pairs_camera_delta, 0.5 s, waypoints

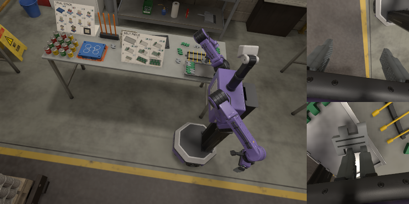R 527 -405 1915, -7 50 86, 52 -72 46, 13. L 517 371 1182, -7 50 86, 41 -77 48, 94. Base. Camera 1525, 7 -50 -86

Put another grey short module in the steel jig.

R: position x=-61 y=+7 z=+16 rotation rx=+1.2 ry=-10.6 rz=-18.7 grip=-13 | L: position x=+1 y=+0 z=+0 rotation rx=+0.2 ry=+0.2 rz=+0.1 | base forward=+0 left=+0 turn_left=-0.1
